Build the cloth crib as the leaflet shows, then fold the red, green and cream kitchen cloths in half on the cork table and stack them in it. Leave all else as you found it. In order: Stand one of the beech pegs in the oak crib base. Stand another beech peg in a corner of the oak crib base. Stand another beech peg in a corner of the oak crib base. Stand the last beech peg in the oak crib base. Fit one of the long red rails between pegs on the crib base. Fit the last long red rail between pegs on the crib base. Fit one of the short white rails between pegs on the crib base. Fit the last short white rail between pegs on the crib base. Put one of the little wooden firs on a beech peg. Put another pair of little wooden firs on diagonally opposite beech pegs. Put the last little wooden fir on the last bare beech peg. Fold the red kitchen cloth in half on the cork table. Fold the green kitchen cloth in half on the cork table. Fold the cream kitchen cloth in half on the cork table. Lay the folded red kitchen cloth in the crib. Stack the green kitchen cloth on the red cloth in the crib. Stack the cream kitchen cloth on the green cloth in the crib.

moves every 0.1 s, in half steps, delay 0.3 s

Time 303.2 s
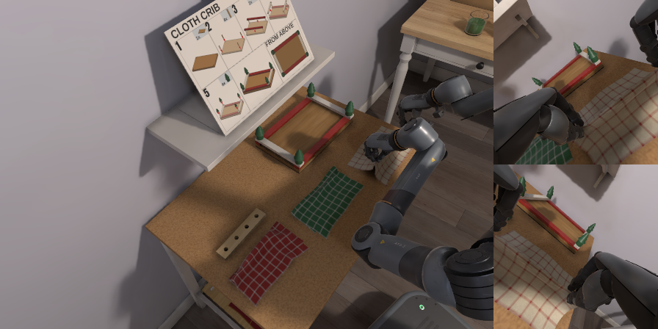C550 R623743481500600500424500565000t516535625i524551625m506549625r486542556e712649433 L588742444500600500572500431000t516463625i524448625m506451625r486457556e561716350

R509470493 L507470491e477470514
R509468493 L507470491e477466514
R510468495 L507470491e479466514
R508470495 L505470492e479466512
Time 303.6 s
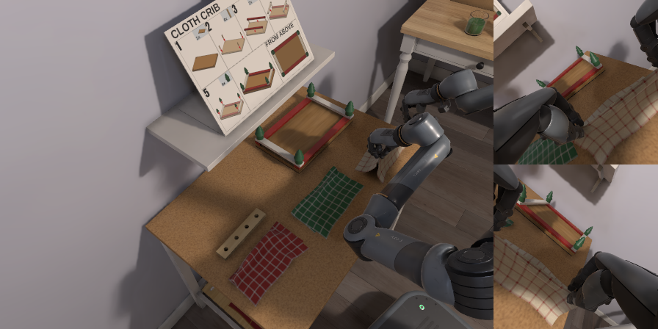C550 R625736479500600500424500565000t516535625i524551625m506549625r486542556e716646429 L590735442500600500572500431000t516463625i524448625m506451625r486457556e555709353

R506476496 L503476494e483472510
R506480497 L501482494e489480507
R504486498 L504486496e494488504
R502490500 L502490498
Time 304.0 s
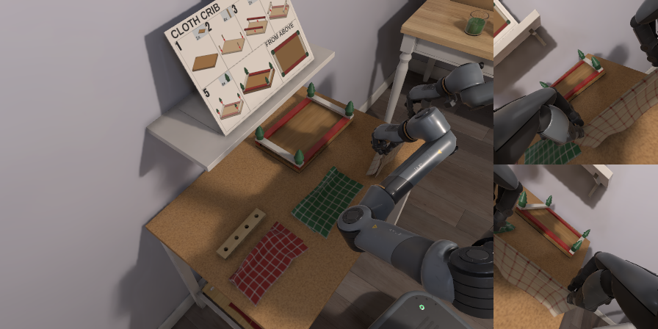C550 R626730478500600500424500565000t516535625i524551625m506549625r486542556e718644427 L591729441500600501572500431000t516463625i524448625m506451625r486457556e552703355

R502494502 L500494498
hold
hold
R502500502
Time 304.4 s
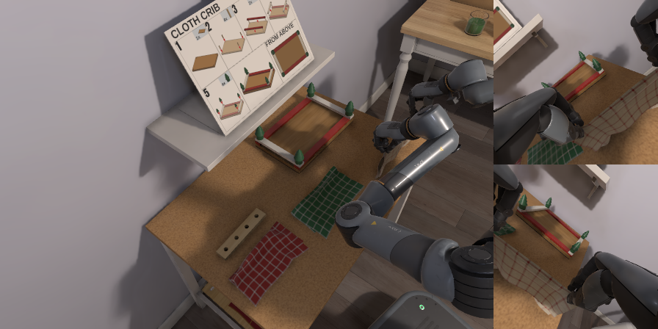C550 R627728477500600500424500565000t516535625i524551625m506549625r486542556e720643425 L592726440500600500572500431000t516463625i524448625m506451625r486457556e550700357

hold
hold
hold
hold
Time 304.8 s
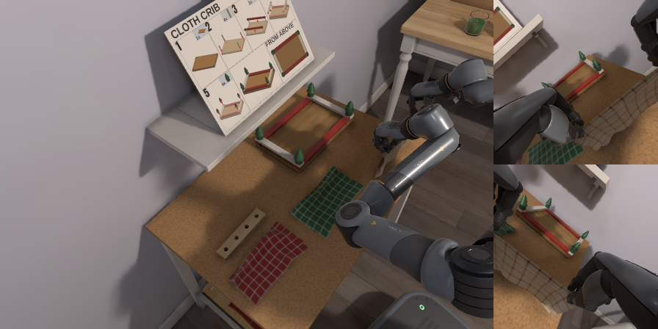C550 R627727477500600500424500565000t516535625i524551625m506549625r486542556e720643425 L592726440500600500572500431000t516463625i524448625m506451625r486457556e550700357

hold
hold
hold
hold
hold
